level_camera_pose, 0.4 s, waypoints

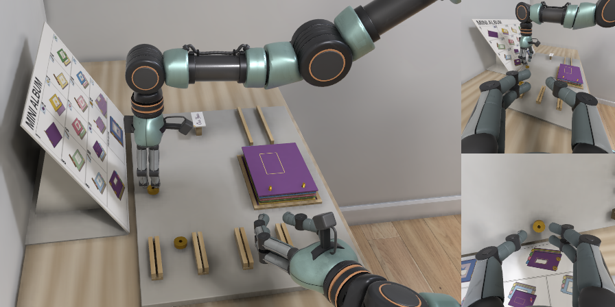R -137 692 876, 0 100 -1, 1 -1 -100, 34, tips 0 -27 146, 12 25 146, -12 25 147. L 87 552 587, -45 20 87, 89 0 46, 23, tips 0 21 145, 12 -20 146, -12 -19 146. Base. Camera 1554, 2 59 81, 100 -3 0
R466673469500600499501499400034t500500500i500500500m500500500 L522638397455520587589500546023t500500500i500500500m500500500 B500500500

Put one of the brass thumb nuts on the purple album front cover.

R466681469500600499501499400034
